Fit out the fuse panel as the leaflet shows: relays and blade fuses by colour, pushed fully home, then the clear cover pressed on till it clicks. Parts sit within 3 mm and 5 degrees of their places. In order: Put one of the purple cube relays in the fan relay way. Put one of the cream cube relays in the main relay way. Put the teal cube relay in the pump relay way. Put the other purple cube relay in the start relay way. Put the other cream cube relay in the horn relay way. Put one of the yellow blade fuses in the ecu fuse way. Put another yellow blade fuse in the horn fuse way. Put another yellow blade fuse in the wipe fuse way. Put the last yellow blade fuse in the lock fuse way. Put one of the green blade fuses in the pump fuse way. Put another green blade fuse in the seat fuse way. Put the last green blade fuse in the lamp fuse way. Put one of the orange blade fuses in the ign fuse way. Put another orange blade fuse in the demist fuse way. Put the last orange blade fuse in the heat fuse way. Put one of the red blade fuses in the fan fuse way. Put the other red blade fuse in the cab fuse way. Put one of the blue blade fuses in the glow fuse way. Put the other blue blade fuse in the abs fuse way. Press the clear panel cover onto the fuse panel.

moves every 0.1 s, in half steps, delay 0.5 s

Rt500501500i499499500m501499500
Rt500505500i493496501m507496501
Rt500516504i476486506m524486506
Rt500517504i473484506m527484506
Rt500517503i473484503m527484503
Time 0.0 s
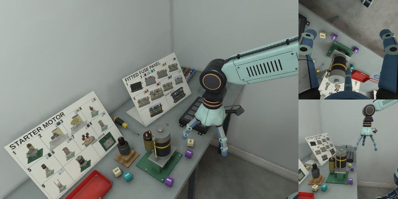C538 R536638364499600500445500416142t500418647i571541647m429541647e605544322

Rt500512501i473484499m527484499
Rt500510499i473485496m527485496
Rt500510498i477487494m523487494
Rt500512497
Rt500511496i493496497m507496497
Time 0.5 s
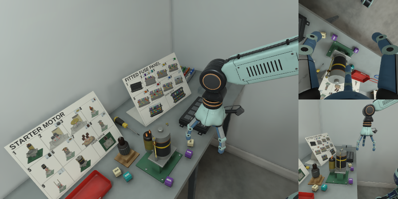C538 R536638364499600500445500416103t500434650i549528652m451528652e605544322

Rt500507497
Rt500503499
hold
hold
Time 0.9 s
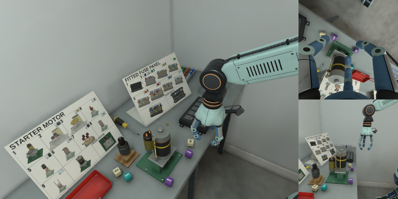C538 R536638364499600500445500416048t500448649i519511648m481511648e605544322

R493508496
R481520494
R461540487500498500500
R441562480500496500500
R425578473500494500500
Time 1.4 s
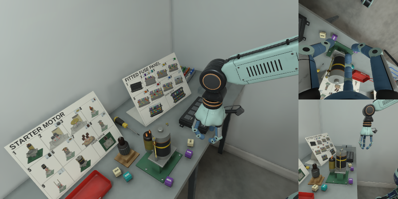C538 R536638364499600500445500416036t500457647i515509646m485509646e605544322

R417586470500494500500
R417588470500494500500
R416588471499494501500
R419586471500494503500
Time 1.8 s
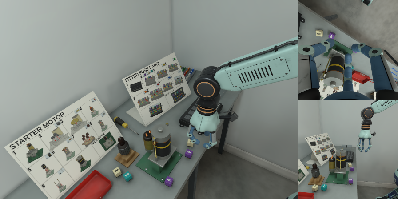C538 R528647361500600500447500415036t500457647i515509646m485509646e597545326

R422584471500496503500
R439568478
R462550488499498501500
R486528495
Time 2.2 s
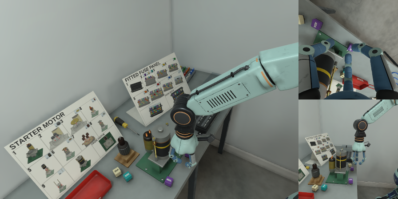C538 R510666354501600500451500413036t500457647i515509646m485509646e577554332

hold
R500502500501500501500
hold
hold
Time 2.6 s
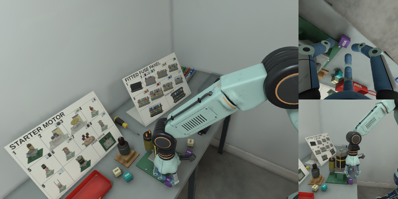C538 R497680350501600500453500412036t500457647i515509646m485509646e562563334

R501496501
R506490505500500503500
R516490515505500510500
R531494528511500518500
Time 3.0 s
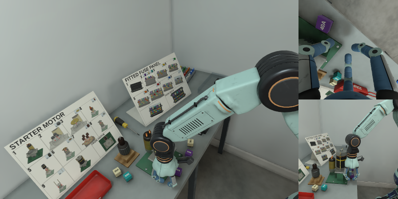C538 R496682349500600500453500412036t500457647i515509646m485509646e561564334

R542498534514500523500
R545500537514500526500
R537504530511500521500
R522512517506500511500
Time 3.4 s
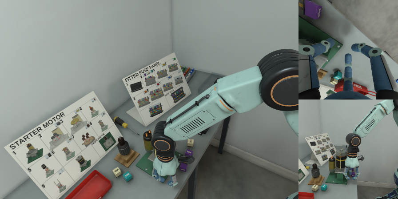C538 R498681351497600502453500412036t500457647i515509646m485509646e564562334

R507512507503500505500
R501506501
hold
hold
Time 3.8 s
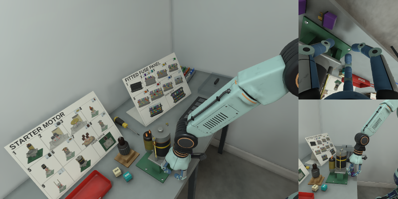C538 R506681359479597511453500412036t500457647i515509646m485509646e574555334

R500500500501502499500
R504500501503512497500
R513500501503524497500
R525500498507540495500
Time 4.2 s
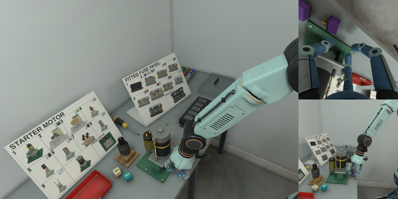C538 R507682360477596512453500412036t500457647i515509646m485509646e574555334

R534500498512556495500
R534502501517568496500
R531502504520574499500
R523502510526576504500
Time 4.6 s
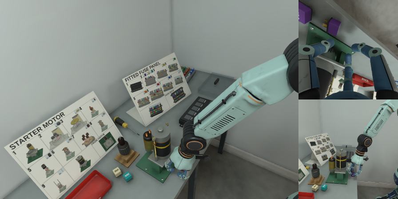C538 R508682360479597515445502416036t500457647i515509646m485509646e574555333

R509500516529576510500
R493502520532576512500
R480502525535574515500
R472502529535566518500
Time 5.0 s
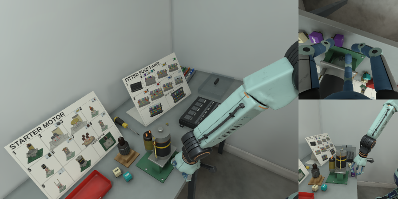C538 R516683361493594533413511452036t500457647i515509646m485508646e573555330

R472504529535558521500
R480508520526540515500
R488514511516522509500
R495512506509510505500
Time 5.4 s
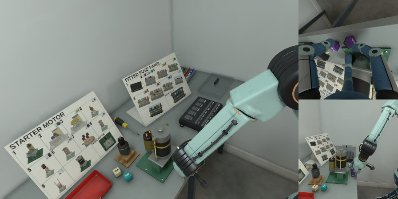C538 R516682366510584553401506509036t500457647i515509646m485509646e563561328

R499506501
hold
hold
R501514499
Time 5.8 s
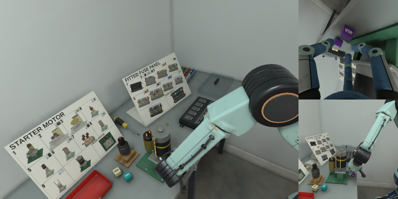C538 R512684370520574564409491539036t500457647i515508646m485509646e553569328

R504528498499498499500
R503532500
R500528500
R500516500
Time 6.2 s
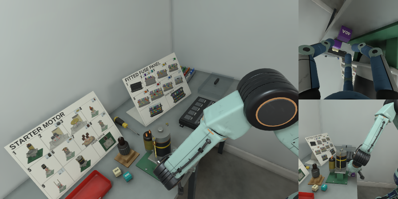C538 R511685371520574565409489540036t500457647i515508646m485509646e552570328

hold
hold
hold
Rt500505500i496498500m504498500
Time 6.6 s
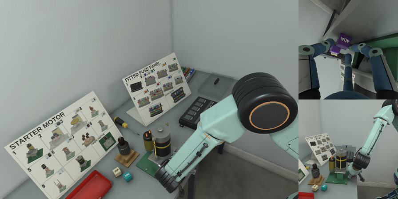C538 R512691371520574564409490540036t500457647i515508646m485509646e549574328

hold
Rt500505500i496498500m504498500
Rt500505500i496498500m504498500
Rt500505500i496498500m504498500
Rt500505500i496498500m504498500
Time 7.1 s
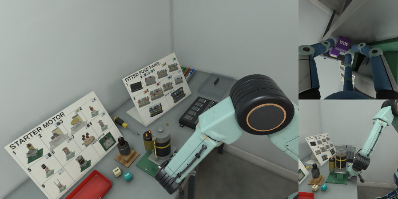C538 R512691371520574564409490540034t500458647i514508646m486508646e549574328

Rt500500499i496497500m500499500
Rt500506498i495496496m506496496
Rt500514495i486491489m516490489
Rt500523492i478487482m524486482
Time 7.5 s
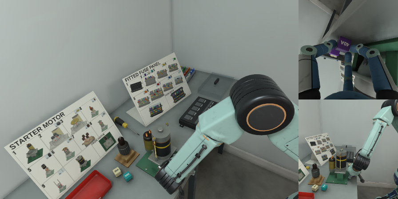C538 R512691371520574564409490540024t500464647i510506647m490506647e549574328

Rt500524491i479487483m522486482
Ri480487484m521486483
hold
Rm520485484
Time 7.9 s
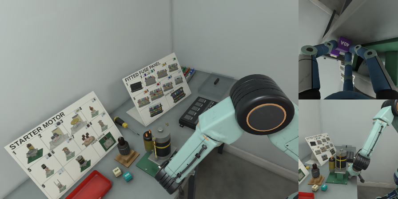C538 R512691371520574564409490540018t500465646i506504645m493505645e549574328

R500492500
R500478500
R503452503499500504500
R509422511496502507500
R524418527488504516500m519484484
R541438550478506528500
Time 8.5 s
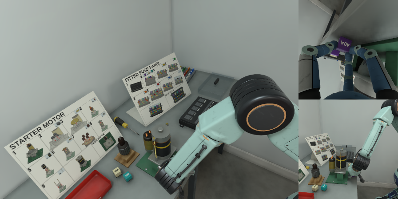C538 R512691371520574564409490540016t500466646i505504644m495505645e549573328

R558464570468510539500
R570486584459514546500i481486485
R566494582460514545500
R548496567470512534500
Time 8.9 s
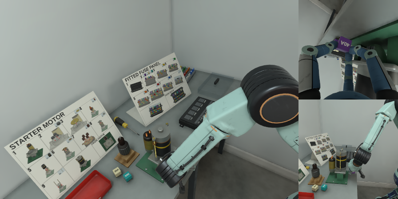C538 R513679372517576562409487540016t500466646i505504644m494505645e561563329

R533498556476510527500
R530500551476508524500m519483484
R532500555473508524500
R528500565470510527500
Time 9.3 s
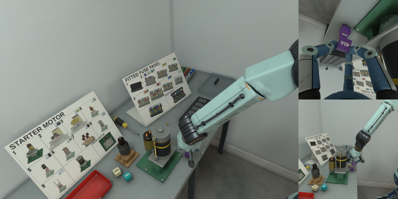C538 R526673388496592539419474553016t500466646i505504644m494505645e583552336

R523502571468510530500
R520502580462512533500i482485485m518483483
R519502599454514537500
R515502615449514540500
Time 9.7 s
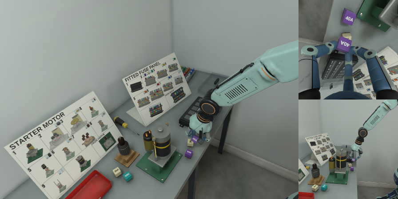C538 R533672400478595521430470565016t500466646i505504644m494504645e587552342

R513504615447512539500
R509506601451510534500
R506510578461508526500i483486486m518483484
R505518552473504516500
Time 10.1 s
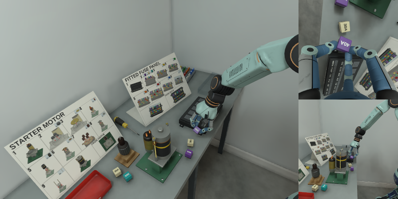C538 R537672416458591498443475578016t500466646i505504644m494504645e588561361

R502528525485502508500
R501528508
R499516501499502501500
hold
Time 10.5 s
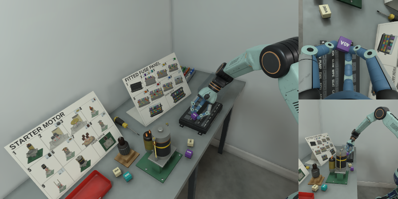C538 R539672439435570471454494588016t500466646i505503644m494504645e593584387

hold
Ri484486486m517482484
R500502500501498499500
R500506500502496494500
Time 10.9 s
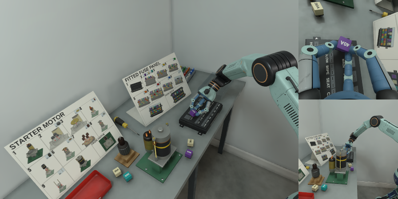C538 R540677444431564465455501589016t500466646i505503644m494504645e594592393

R499512499502494491500
R499514499501494493500
R500512500
R500508500t500524491i485486487
hold
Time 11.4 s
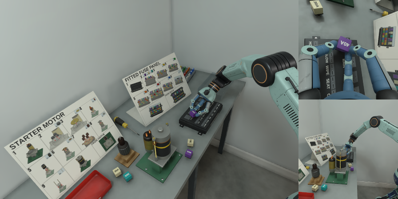C538 R540678444432564465455500589016t500466646i505503644m494504645e594592393

hold
Rm516482485
Rt500490500i506503500m494503500
Rt500485500
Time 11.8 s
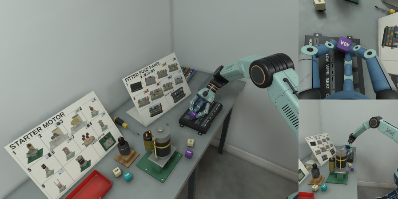C538 R540680444436567463452502588016t500466646i505503644m494504645e593594394

Rt500485500
Ri507505501m494504500
Rt500501500i506504502m495503501
Rt500506501i504503502m497502502
hold
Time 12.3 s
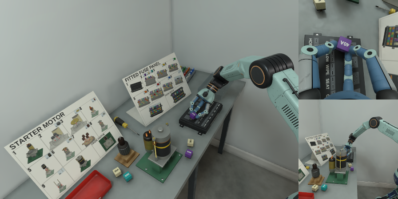C538 R540681444436567463452502588020t500462646i507503644m493504644e593594394

Ri500500501
hold
hold
hold
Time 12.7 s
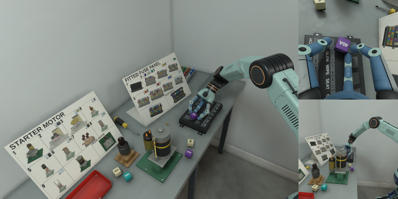C538 R540681444436567463452502588038t500452646i514508645m486508645e593594394

R500484500
R500466500501500499500
R499450499506498490500
R494446498512498481500
R490464494521498465500
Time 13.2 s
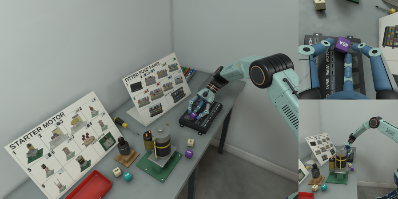C538 R540681444436567463452502588036t500456647i515509647m485509646e593594394

R488486495528496450500
R485496492533494441500
R484498494535494443500
R486496495532496446500
